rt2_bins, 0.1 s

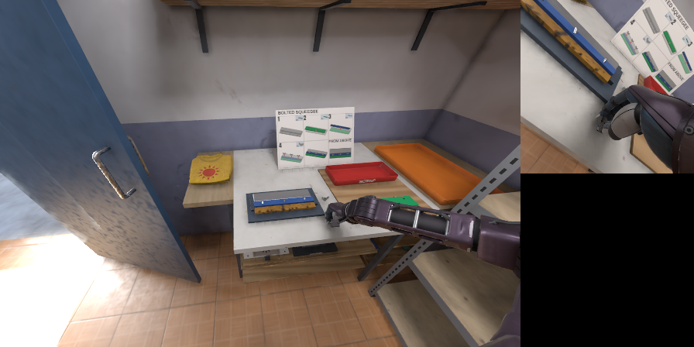R 486 -326 19, 0 -1 -100, 100 -1 0, 6, tips 13 29 104, 20 48 105, 5 48 105, -8 36 47, -18 35 43. Base. Camera 136 -15 556, 78 -11 -62, -14 -99 0

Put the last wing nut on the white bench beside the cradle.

0 128 128 127 128 128 128 255 128 128 128 128 128 128 128 128 128 128 128 128 128 128 128 128 128 128
